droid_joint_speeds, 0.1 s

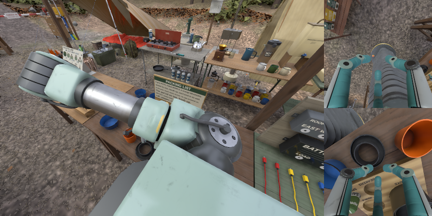R joints 108 -16 145 133 102 50 104, 325 -302 94, 0 0 -100, 54 -84 0, 27, tips 0 -22 147, 19 11 146, -19 11 146. L joints 120 67 -93 123 -114 131 -19, 353 331 383, 0 0 -100, 86 -50 0, 40, tips 0 28 147, 24 -14 147, -24 -14 147. Torso joints 415. Base. Head -59 45. Camera 67 -68 672, 36 -61 -71, -86 -51 0

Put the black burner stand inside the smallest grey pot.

[-0.04, -0.05, 0.00, -0.01, 0.02, 0.00, 0.13, 0.81, 0.000, 0.000, 0.000, 0.000, 0.000, 0.000, 0.000, 0.000, 0.000, 0.00, 0.00, 0.00, 0.00, 0.00, 0.00, 0.00, 0.72, 0.000, 0.000, 0.000, 0.000, 0.000, 0.000, 0.000, 0.000, 0.000, 0.001, 0.000, 0.000, 0.00, 0.00, 0.00]
